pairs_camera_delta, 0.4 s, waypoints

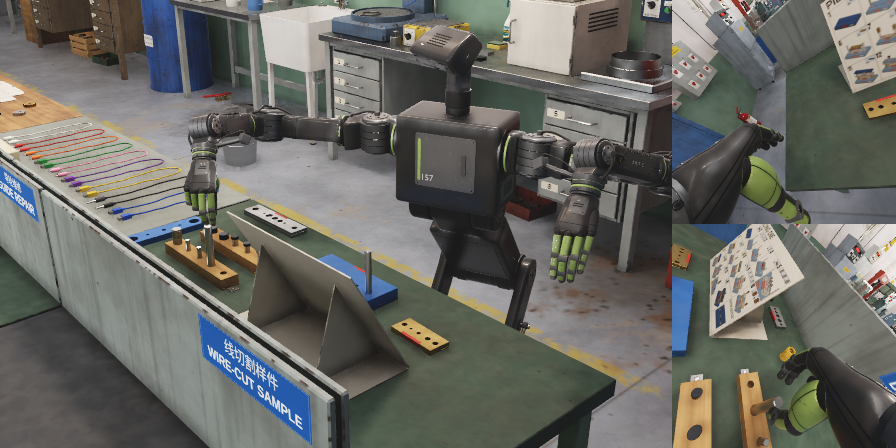R -308 -20 1968, 4 92 40, -4 40 -92, 40, tips 15 19 124, 24 74 126, 6 74 125, -10 40 66, -21 39 59. L 457 77 1592, 3 91 41, 48 -37 79, 96, tips 15 12 123, 21 -106 124, 4 -106 125, -13 -107 122, -28 -104 102. Base. Camera 939, -3 -91 -41

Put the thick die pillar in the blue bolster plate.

R: position x=-14 y=-2 z=+6 rotation rx=+0.1 ry=-0.7 rz=-0.2 thumb thumb_x=+0 thumb_y=+1 thumb_z=-1 index index_x=+0 index_y=+0 index_z=+0 middle middle_x=+0 middle_y=+0 middle_z=+0 ring ring_x=+0 ring_y=+0 ring_z=+0 little little_x=+0 little_y=+0 little_z=+0 | L: position x=+0 y=+0 z=+0
